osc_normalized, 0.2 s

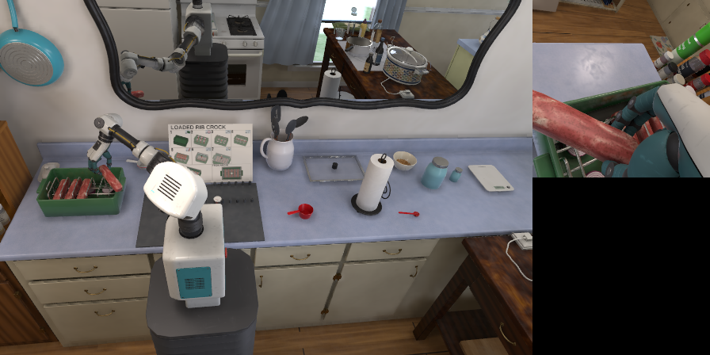R 410 -631 202, -5 -2 -100, 77 64 -5, 28, tips 15 25 124, 23 68 125, 6 68 125, -10 43 56, -22 41 51. Base. Camera -72 677 1312, -14 -73 -66, -99 12 7

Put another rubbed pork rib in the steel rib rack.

[0.000, 0.000, 0.000, 0.000, 0.000, 0.000, 0.72, 0.000, 0.000, 0.000, 0.000, 0.000, 0.000, 0.000, 0.000, 0.000, 0.000, 0.000, 0.000, 0.000, 0.000, 0.000, 0.123, -0.022, -0.017]
